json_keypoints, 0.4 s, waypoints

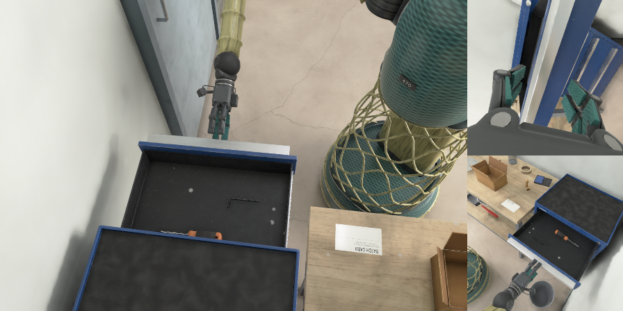R 721 -274 82, 67 66 -34, -24 -24 -94, 79. Camera 1033 343 1167, -24 -42 -87, -80 60 -7
{"arm": {"points": [640.4, -353.5, 122.6, 732.6, -262.3, 128.6, 709.0, -286.1, 35.4]}}

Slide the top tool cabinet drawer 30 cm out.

{"arm": {"points": [616.1, -376.8, 128.7, 710.2, -283.6, 141.3, 682.4, -311.8, 33.4]}}
